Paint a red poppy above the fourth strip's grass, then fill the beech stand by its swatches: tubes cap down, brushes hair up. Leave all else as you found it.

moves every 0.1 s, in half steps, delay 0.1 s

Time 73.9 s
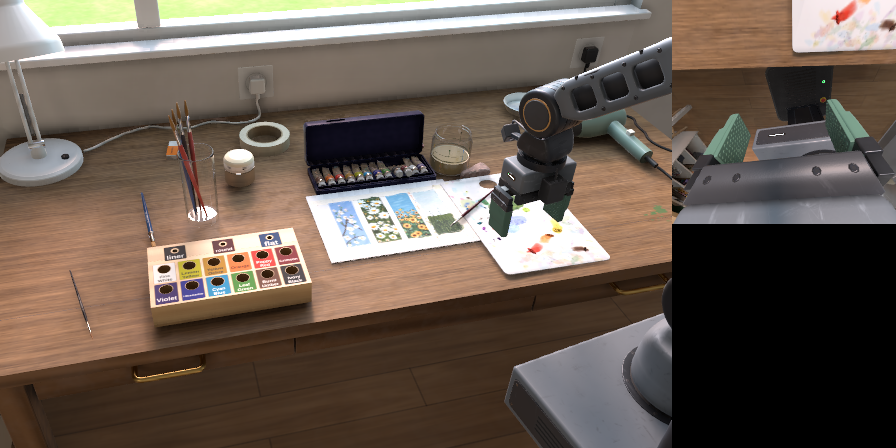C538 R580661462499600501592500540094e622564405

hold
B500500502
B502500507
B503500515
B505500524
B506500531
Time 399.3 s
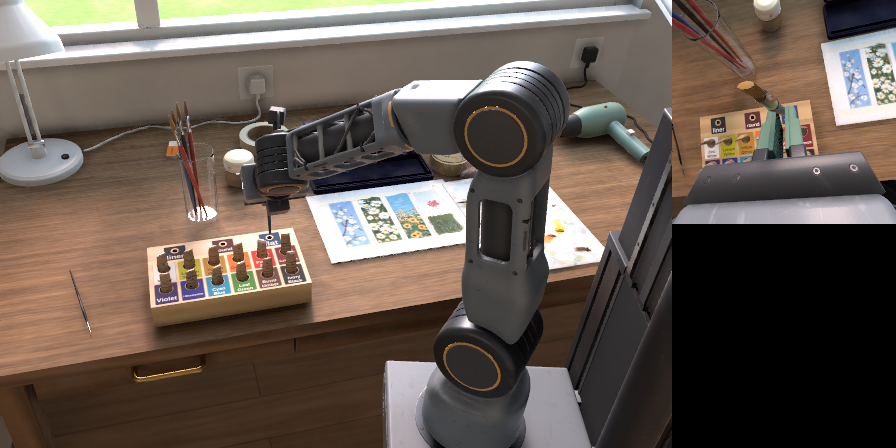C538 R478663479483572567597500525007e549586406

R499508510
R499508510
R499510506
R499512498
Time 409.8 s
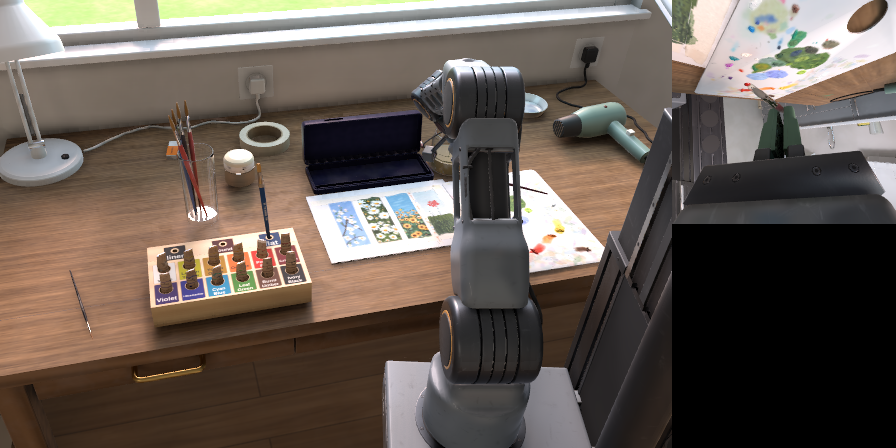C538 R583676518562571467547500588005e554608457

R456458454502560503500
R442460454504552507500
R427462454508542509500
R415464453511536510500
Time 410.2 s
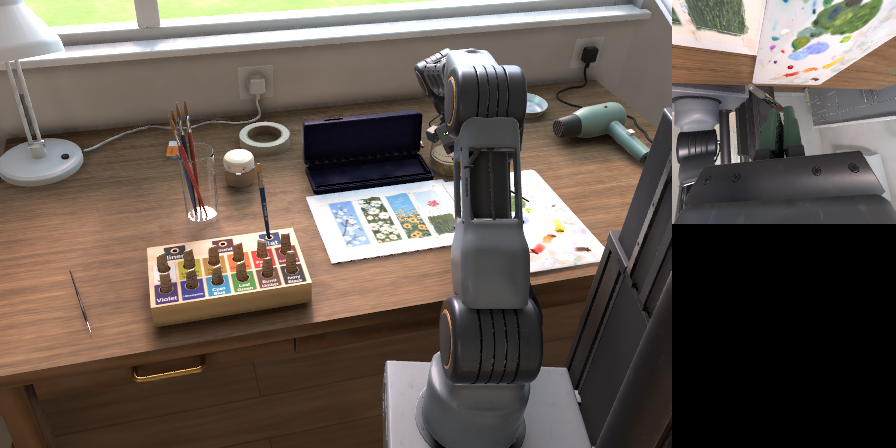C538 R572668509543575450576500565005e553605453

R401466450515528512500
R391466449519520514500
R386466450520516513500
R384468449520514513500
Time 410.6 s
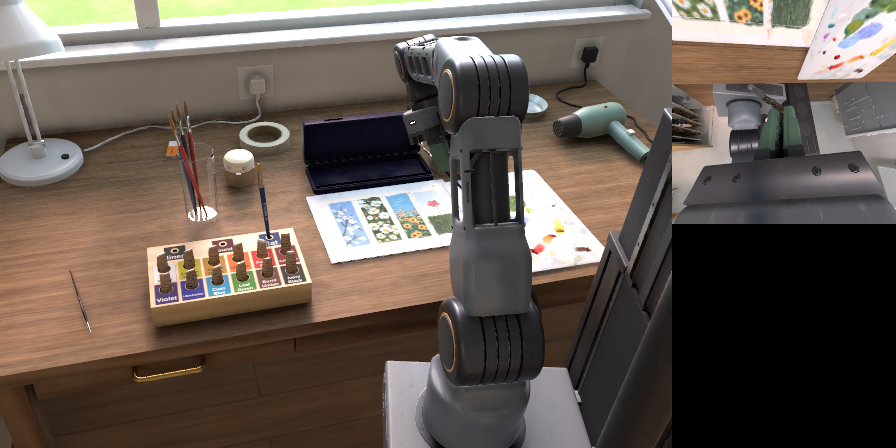C538 R550661499528585455586499552005e549596441

R382468450520514513500
R382468450523514514500
R382468450522514512500
R382468450522514512500
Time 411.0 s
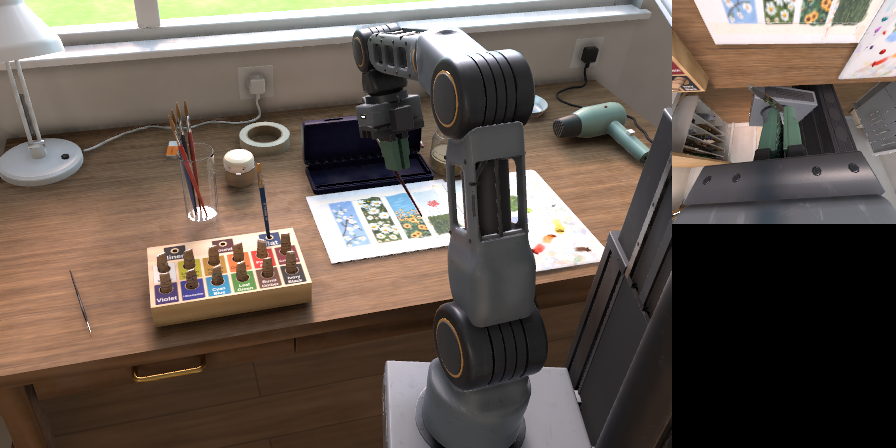C538 R526654488517593467590499543005e546590427

R383468452522514512500
R383466452524512511500
R383466452524512511500
R384468453524514511500
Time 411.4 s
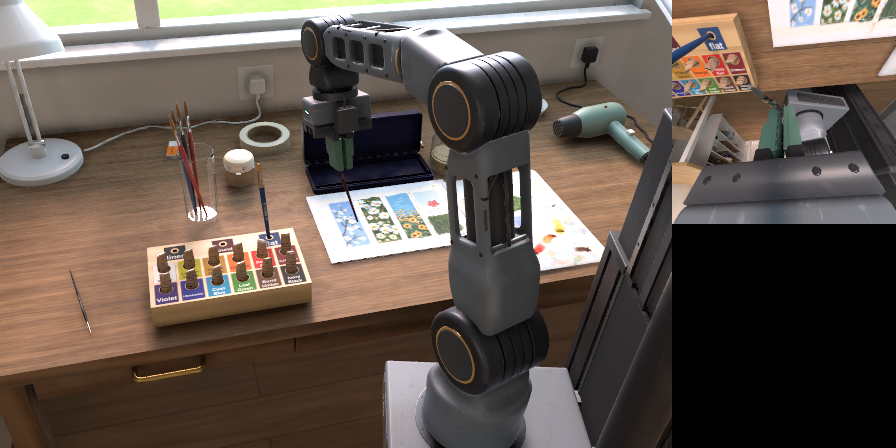C538 R501647479508598482594499535005e544588418

R387472458526512511500
R393478467531510511500
R402486480539508513500
R411496491548508515500
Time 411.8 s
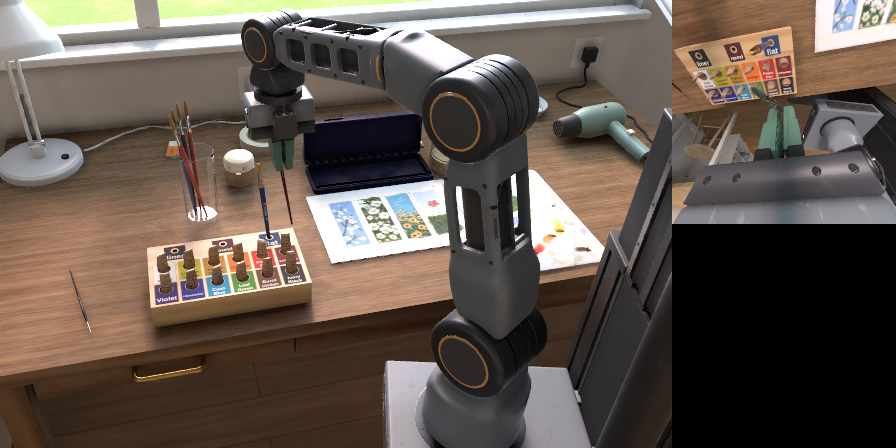C538 R479642472500600504596499527005e542587413

R422508505556504516500
R430522514561502517500
R436534522567500519500
R440544522567498519500
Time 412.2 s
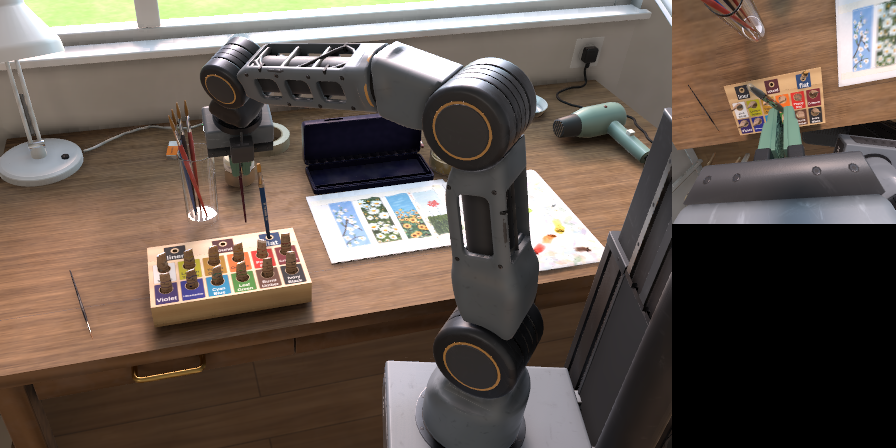C538 R464646474490589545597499524005e541587410

R455550515553498516500
R469552508534498512500
R486544504516498506500
R496532500
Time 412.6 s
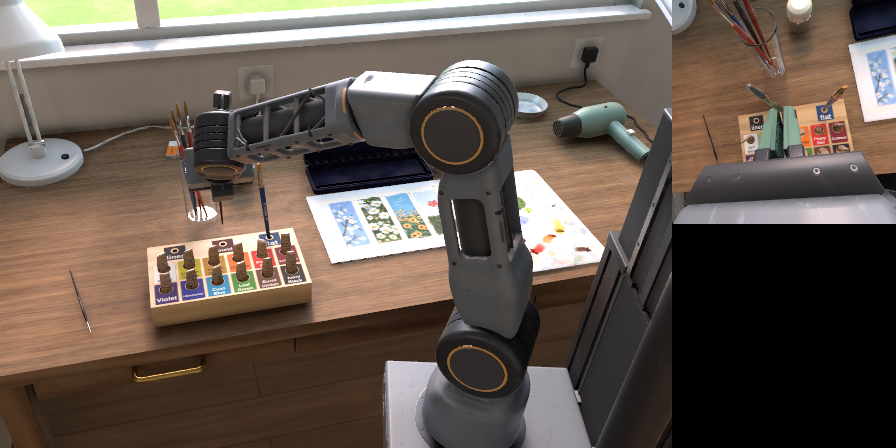C538 R457656477483572567597500525005e537588410

R500516500
R500506500
hold
hold
R501510497499500498500
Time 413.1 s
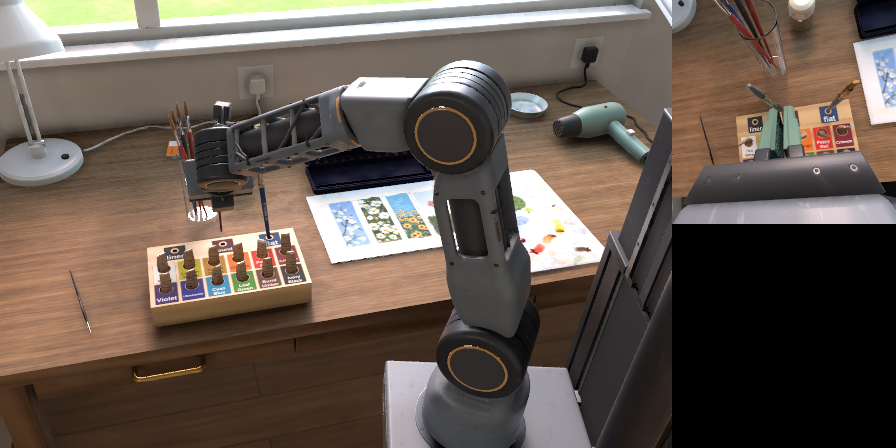C538 R457659477483572567597500525005e536588410

R501520497497500499500
R501526497497500499500
R502524499496500498500
R501518502
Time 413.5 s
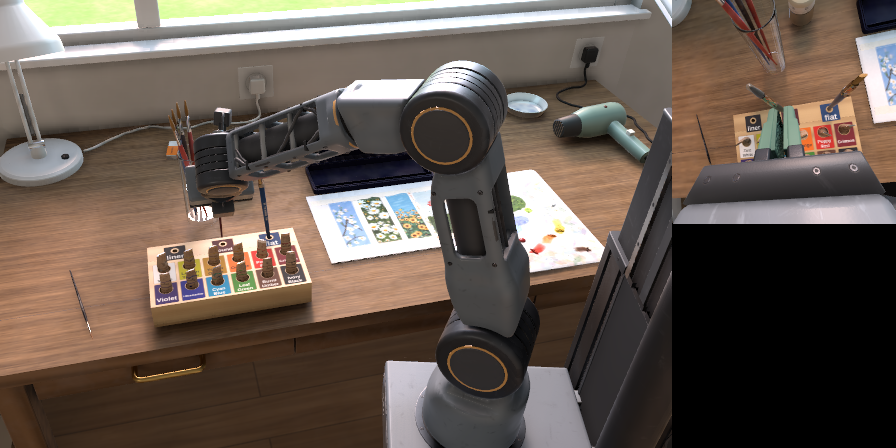C538 R458663476483573566597500525005e535589411

R499510506
R498508508
R498508508
R499510506
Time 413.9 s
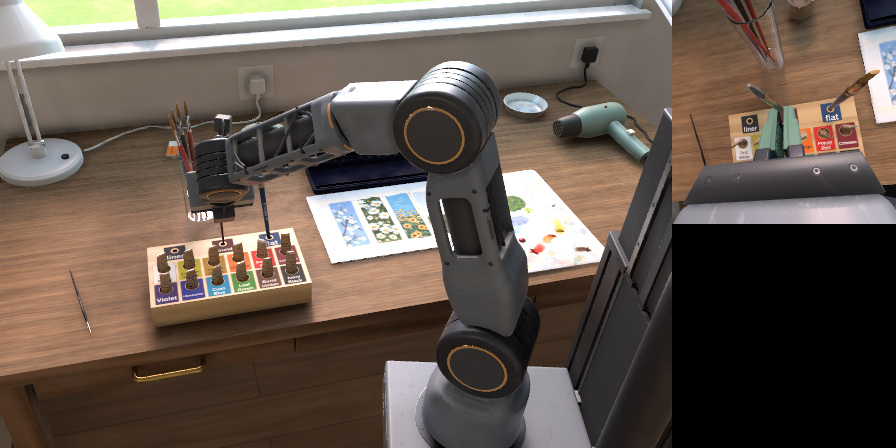C538 R457665477484574565597499525005e533589412

R500512500
R501514497
R501514497
R501518497
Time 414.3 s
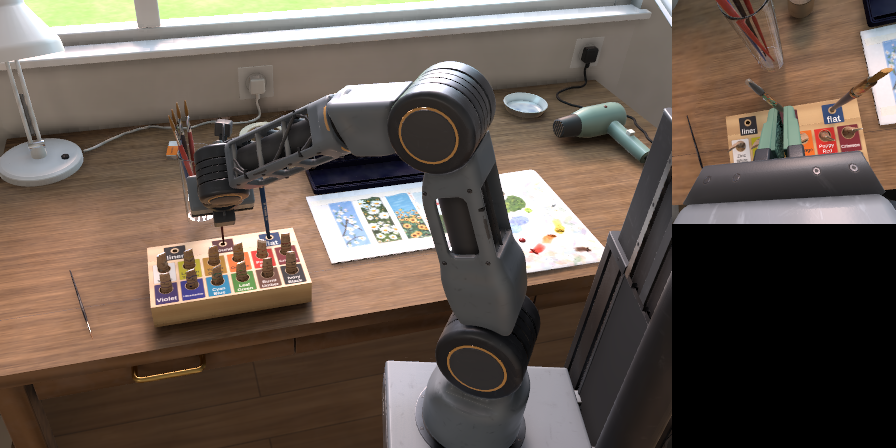C538 R457668477484574565597500525005e532590413

R501524497
R501526497
R499524498
R500514500
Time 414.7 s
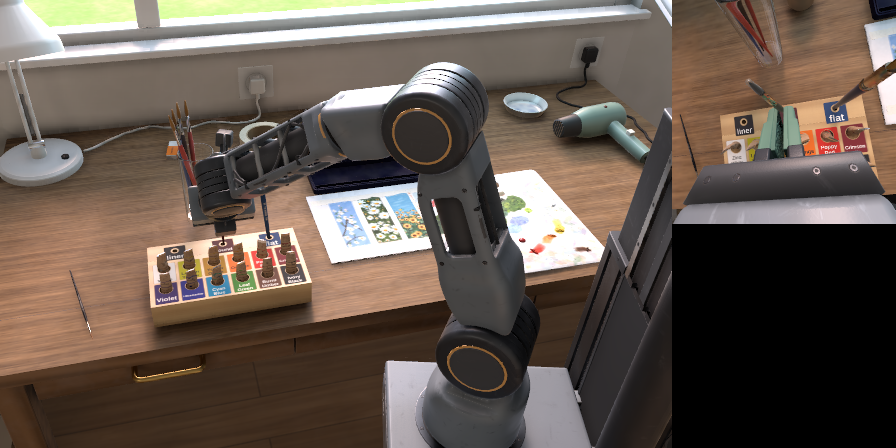C538 R457673477484574565597500525005e530591414

hold
hold
hold
R500500500500500500521
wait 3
